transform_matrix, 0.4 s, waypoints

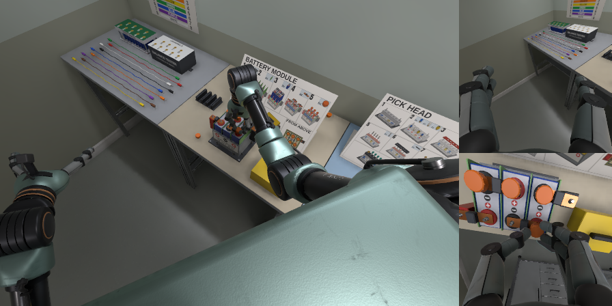R 561 -252 163, 0 0 -100, -73 -68 0, 14, tips 0 -16 145, 12 15 146, -12 15 146. L 530 283 348, 93 4 -37, -5 -97 -25, 126, tips 0 75 145, 12 -74 147, -12 -74 147. Base. Camera 116 -26 801, 47 -20 -86, -39 -92 0
right matrix: 0.683 -0.730 0.000 0.561 -0.730 -0.683 0.004 -0.252 -0.003 -0.003 -1.000 0.163; gripper: 0.014; thumb: 0.000 -0.016 0.145; index: 0.012 0.015 0.146; middle: -0.012 0.015 0.146
left matrix: 0.367 -0.054 0.929 0.530 -0.254 -0.966 0.044 0.283 0.895 -0.252 -0.368 0.348; gripper: 0.126; thumb: 0.000 0.075 0.145; index: 0.012 -0.074 0.147; middle: -0.012 -0.074 0.147
base: 0.000 0.000 0.000

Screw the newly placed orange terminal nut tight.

right matrix: 0.594 -0.805 -0.002 0.561 -0.805 -0.594 0.004 -0.253 -0.005 -0.001 -1.000 0.164; thumb: 0.000 -0.017 0.145
left matrix: 0.367 -0.054 0.929 0.530 -0.255 -0.966 0.044 0.282 0.895 -0.253 -0.368 0.349
base: 0.000 0.001 0.000
